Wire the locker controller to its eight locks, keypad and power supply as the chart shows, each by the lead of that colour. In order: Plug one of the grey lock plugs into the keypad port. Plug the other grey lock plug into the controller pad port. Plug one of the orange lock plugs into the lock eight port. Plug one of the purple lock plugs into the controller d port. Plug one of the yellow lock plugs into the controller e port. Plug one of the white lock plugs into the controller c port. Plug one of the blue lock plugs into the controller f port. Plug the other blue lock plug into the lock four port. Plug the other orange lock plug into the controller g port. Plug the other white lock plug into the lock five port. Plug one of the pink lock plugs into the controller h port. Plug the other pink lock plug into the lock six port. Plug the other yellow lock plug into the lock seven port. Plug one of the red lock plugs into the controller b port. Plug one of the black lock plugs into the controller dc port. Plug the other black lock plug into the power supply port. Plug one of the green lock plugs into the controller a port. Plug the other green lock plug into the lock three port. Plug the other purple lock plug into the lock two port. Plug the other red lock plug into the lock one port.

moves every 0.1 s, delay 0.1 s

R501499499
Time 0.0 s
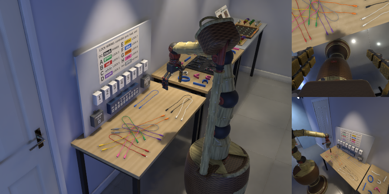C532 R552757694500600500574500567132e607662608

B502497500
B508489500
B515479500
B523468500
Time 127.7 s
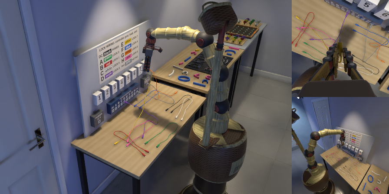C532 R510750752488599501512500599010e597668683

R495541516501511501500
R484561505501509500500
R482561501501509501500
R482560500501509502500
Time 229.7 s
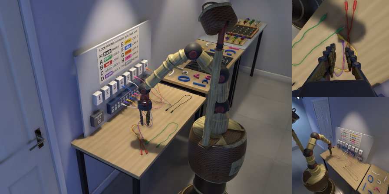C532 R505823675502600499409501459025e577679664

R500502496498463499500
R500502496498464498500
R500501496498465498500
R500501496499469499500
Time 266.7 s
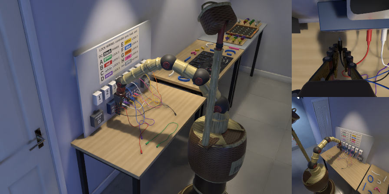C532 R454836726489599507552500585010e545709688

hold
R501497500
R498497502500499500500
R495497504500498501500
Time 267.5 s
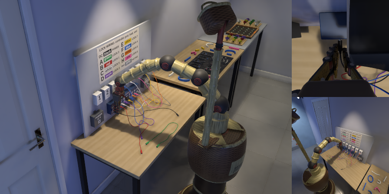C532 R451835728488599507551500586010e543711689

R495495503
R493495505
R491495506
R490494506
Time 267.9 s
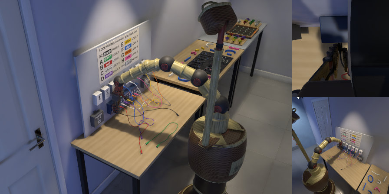C532 R450835728490599506551500586010e542713690

hold
R495495504
R498496502
R501496500
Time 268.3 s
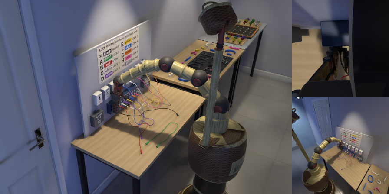C532 R449835729488599508551500586011e542713690

hold
hold
R501497500500500500515
hold
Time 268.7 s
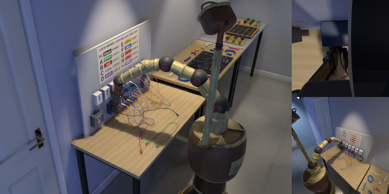C532 R449835729488599507551500586010e542713690

hold
hold
hold
hold
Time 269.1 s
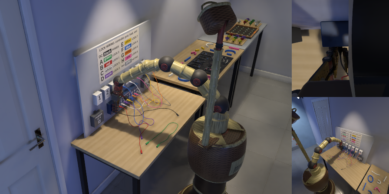C532 R448835729488599507551500586018e542713690

hold
hold
R505495498
R515483492
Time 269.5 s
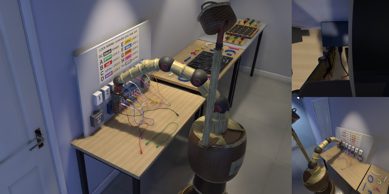C532 R449835729488599507551500586025e542712690

R527472486500499500500
R544472484500498500500
R558481487499495499500
R563491499499492499500
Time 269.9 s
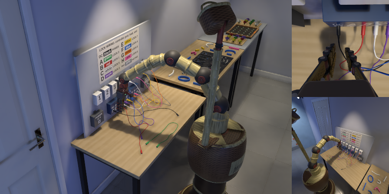C532 R465825723487599507548500588026e555697685

R564496511499489499500
R564500517499488498500
R564499518499488498500
R564499517500488498500
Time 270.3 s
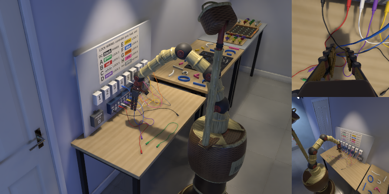C532 R491825729487599504533501594025e570687687

R565499517500488499500
R565498518500488499500
R565498519500488498500
R565499518500487498500
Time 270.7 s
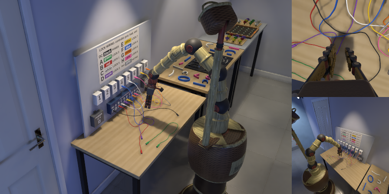C532 R518824736487599502516500599025e585681689

R564500518500487498500
R564499518500488498500
R565499518500488498500
R565499518501488498500
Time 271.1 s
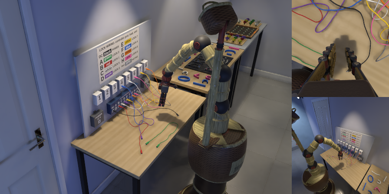C532 R545825744488599499497501600025e598677691

R562499517501488498500
R554499515501490498500
R543499512500492498500
R525499507
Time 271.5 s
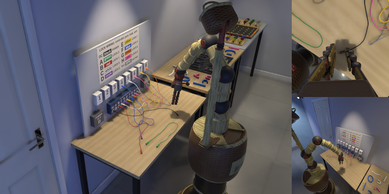C532 R567825750489599498483500599025e608676692

R509499502500498499500
hold
hold
R501501501501489499500
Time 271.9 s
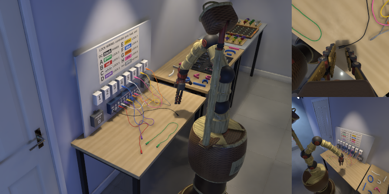C532 R569825751489599497481500598025e608676693

R502503502501478499500
R502505503500470500500
R502506504500466500500
R503507503500464500500
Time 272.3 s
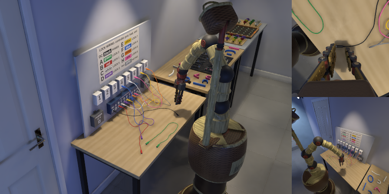C532 R570828752492599494439500579025e607678696

R502506503500463500500
R503505503500463500500
R502505503500464500500
R503506503501464500500
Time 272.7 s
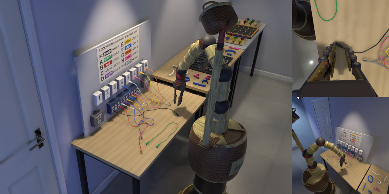C532 R570830753496599490410501543025e604681700

R502506503501464500500
R502506503501464499500
R502506503500465499500
R502505503500469500500
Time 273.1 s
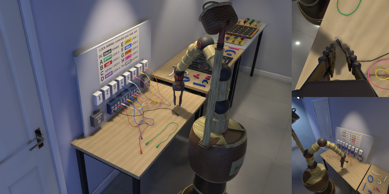C532 R571833755502599490400501492025e602683703

R503503502500476500500
R502501501501486500500
hold
hold
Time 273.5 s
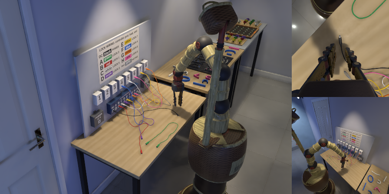C532 R571835756504600491405501469025e601684704

hold
R501516499500498499500
R501534499500496498500
R501546498500496498500
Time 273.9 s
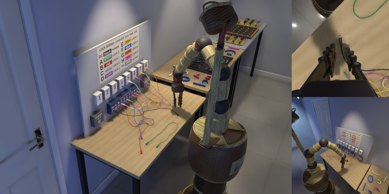C532 R572842756506599491406503466026e598688708

R500543500500497499500
R501531498
R501517499
R501509499
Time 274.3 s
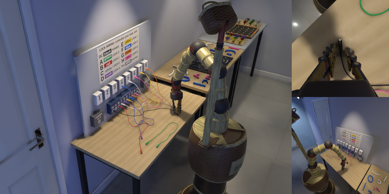C532 R571856756508599491407504463025e593697715

R501506499501500500500
hold
R500501500
hold
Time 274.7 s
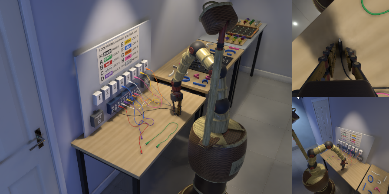C532 R571857756508599491407504464025e593698716

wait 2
R500501501500500500490
R500501501500500500490
R500501501500500500490
hold
R500501501500500500477
hold
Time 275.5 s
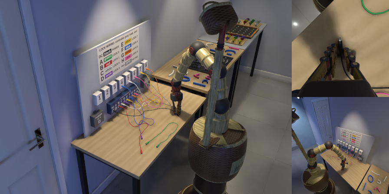C532 R572857756508599491407504464016e592698716

hold
hold
hold
hold
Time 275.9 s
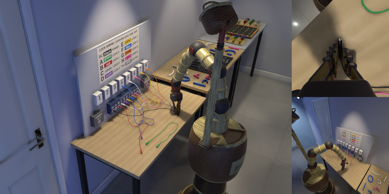C532 R571858756508599492407504464011e592698716

hold
hold
R497481501500504500500
R491462501500508501500
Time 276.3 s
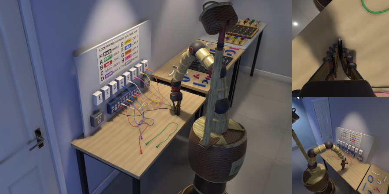C532 R571856756508599491406504465011e593697715

R481448495500513501500
R472447485499517500500
R462452478499521500500
R454462473499525500500
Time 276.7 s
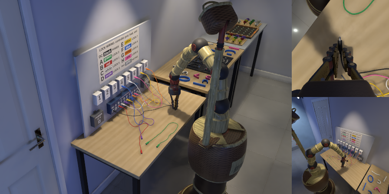C532 R559835752505599491401504488011e594685703

R449477469499528501500
R445487467499530501500
R444494466498531502500
R444496466499531502500
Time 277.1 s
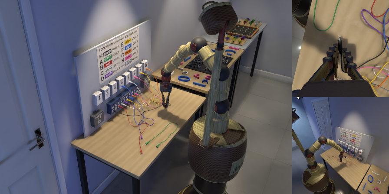C532 R540829741501599489403504524011e588683695

R444496466499531502500
R445496465499532502500
R445497466499532502500
R444497466500531502500
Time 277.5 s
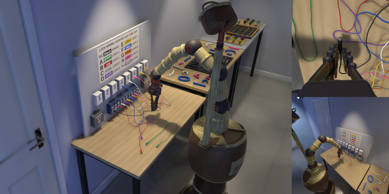C532 R516828726495599490424503565011e579685689

R444497466500531502500
R444496466500532502500
R445496466500532502500
R444496467500531502500
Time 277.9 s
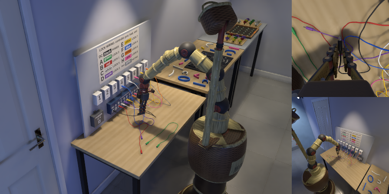C532 R490828711490599495465501594011e568688682

R445497467500531502500
R445497466500531502500
R445496466500531502500
R444496466500531502500
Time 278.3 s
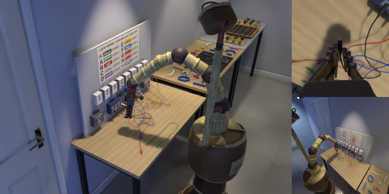C532 R469827699488599500503500600011e556694675

R444498468501531502500
R445502471501529501500
R451513484500522501500
R458522498500514502500
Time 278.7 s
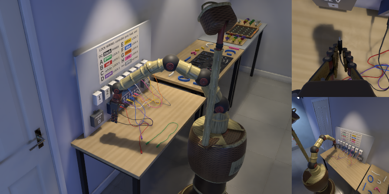C532 R445828686490599507545499589011e541707668

R469520508
R478509511
R490500508500500502500
hold
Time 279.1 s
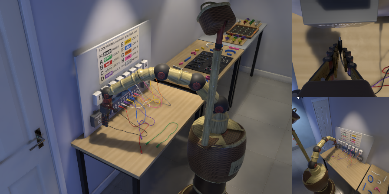C532 R432835689489599507552499585011e533718670

R502498500
hold
hold
hold
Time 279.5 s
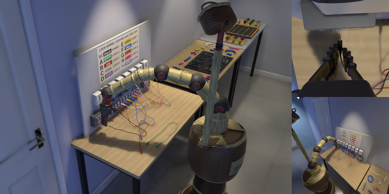C532 R432835689488599507552500585011e533718670

hold
R499498503
R495498506
R493499507
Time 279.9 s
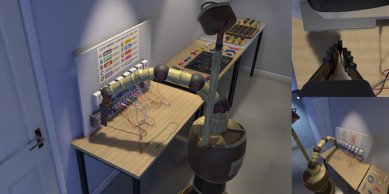C532 R431835690489599507552500585011e532719670

R493498506
R496497504
R497495503
R494495504
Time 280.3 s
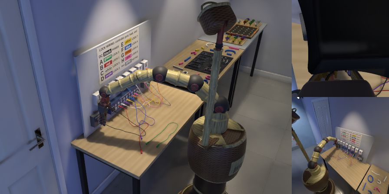C532 R429835692489599507552500585011e531722671

R493496506
R492496506
R491495507
hold
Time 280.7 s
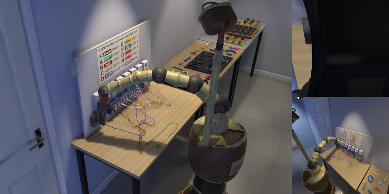C532 R427835693490599507552500585011e529725672

hold
R497497503
R500497501
R501497501
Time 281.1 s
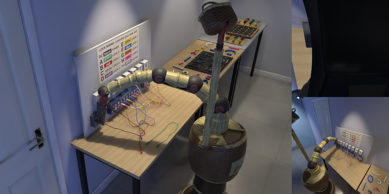C532 R426835693488599508552500585011e530724672

hold
hold
hold
hold
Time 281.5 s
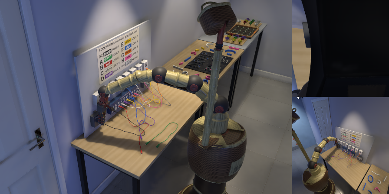C532 R426836693488599507552500585010e530723672

R502496501
hold
hold
R502496501500500500515
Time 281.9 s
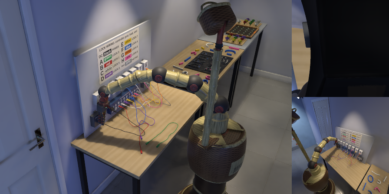C532 R426836693488599507552500586010e530723672

hold
hold
hold
hold
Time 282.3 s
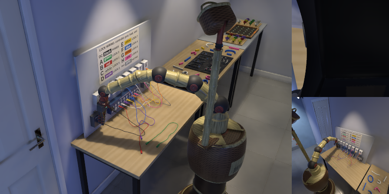C532 R426835694488599507552500586019e530723672

hold
R503496498
R511485493
R523474486
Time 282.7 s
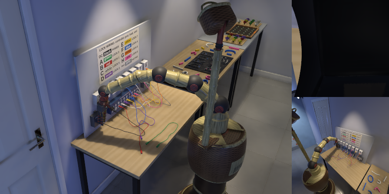C532 R427835693488599507552500585026e532720671

R538472480500496500500
R551480476500491499500
R557489478499482499500
R559495482499474498500
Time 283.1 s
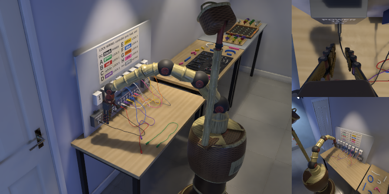C532 R443825684487599506544500590026e546702667

R561498486500469498500
R561499487500467498500
R562499486500466498500
R562499486500466498500
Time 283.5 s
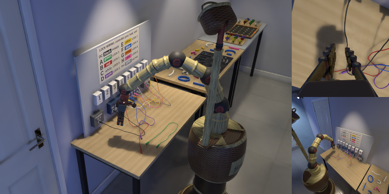C532 R468825678487599501501499600026e561689665

R562498486500466498500
R561498486500466498500
R561499487500466498500
R559499487500467498500
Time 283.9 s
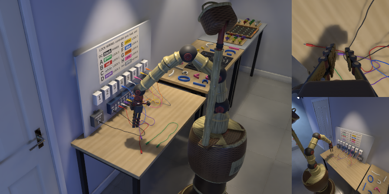C532 R494825672489599495453499588025e577680664

R552499489500471498500
R542499491500477498500
R524499495500486498500
R509499498
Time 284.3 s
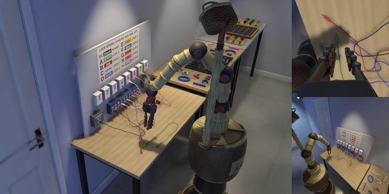C532 R513825668492599492424499565026e586676662

hold
hold
hold
hold
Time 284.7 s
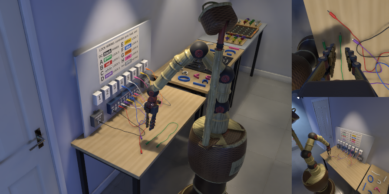C532 R514825668494599492422500563026e586676662

R502497500
R502497501
hold
hold
